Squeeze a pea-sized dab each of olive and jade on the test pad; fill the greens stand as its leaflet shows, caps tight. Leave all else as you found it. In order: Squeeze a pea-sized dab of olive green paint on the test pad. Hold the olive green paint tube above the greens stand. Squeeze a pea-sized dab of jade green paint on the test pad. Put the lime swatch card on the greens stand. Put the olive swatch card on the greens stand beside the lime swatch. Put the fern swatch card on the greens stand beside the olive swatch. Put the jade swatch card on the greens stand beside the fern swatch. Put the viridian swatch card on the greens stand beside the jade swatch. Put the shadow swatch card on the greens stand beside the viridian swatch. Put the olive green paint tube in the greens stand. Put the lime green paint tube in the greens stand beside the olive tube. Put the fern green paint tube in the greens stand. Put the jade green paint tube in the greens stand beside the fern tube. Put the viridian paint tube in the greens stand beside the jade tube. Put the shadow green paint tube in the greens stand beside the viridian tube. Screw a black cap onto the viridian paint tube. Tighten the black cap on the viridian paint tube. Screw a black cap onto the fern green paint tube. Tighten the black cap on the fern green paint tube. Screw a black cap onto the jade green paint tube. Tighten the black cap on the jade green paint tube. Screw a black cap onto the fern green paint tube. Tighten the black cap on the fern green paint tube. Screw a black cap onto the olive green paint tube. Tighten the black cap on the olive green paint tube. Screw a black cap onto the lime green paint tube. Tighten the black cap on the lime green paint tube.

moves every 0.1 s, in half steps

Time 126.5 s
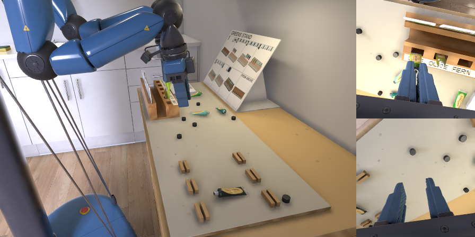C525 R503560410516599504518493598035e417523394 L488558461505598483478518596008e407513479

L500500500
R500500500499500499500
R500500500
hold
hold
L500502500
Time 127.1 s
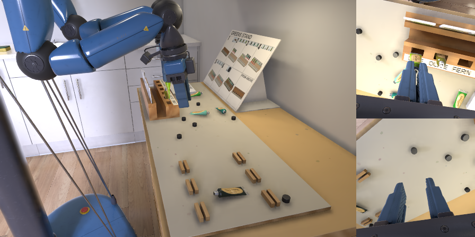C525 R503560409517598503517494598035e417523394 L488558461505598483478518596008e407513479

L500506500499500501500
L499510501
L500512503
L500510503501500501500
L500508503
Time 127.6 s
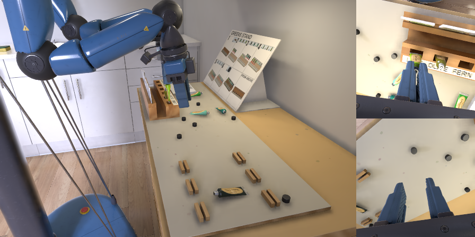C525 R503560409517598503517494598035e417523393 L488561461503598483478518596008e407513480

L500508497508500503500
L502510490517500503500
L503514486521500504500
L503518486521500504500
L502524490514500503500
